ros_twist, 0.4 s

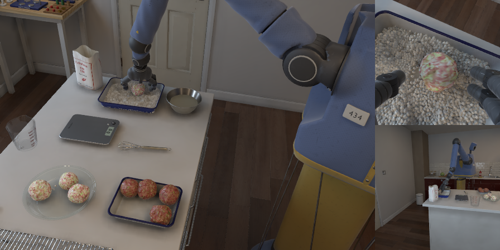R -14 -1003 965, -34 -36 -87, -72 70 -1, 98, tips 0 -61 177, 15 59 178, -15 59 178. Base. Camera 1088 -60 1890, -67 -40 -62, -55 83 6

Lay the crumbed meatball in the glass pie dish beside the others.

twist: {linear: {x: -0.009, y: -0.007, z: 0.026}, angular: {x: 0.64, y: -0.75, z: -0.35}}
gripper: {position: 0.099}
thumb: {thumb_x: 0.000, thumb_y: 0.000, thumb_z: 0.000}
index: {index_x: 0.000, index_y: 0.000, index_z: 0.000}
middle: {middle_x: 0.000, middle_y: 0.000, middle_z: 0.000}
cmd_vel: {linear: {x: 0.000, y: 0.000}, angular: {z: 0.000}}
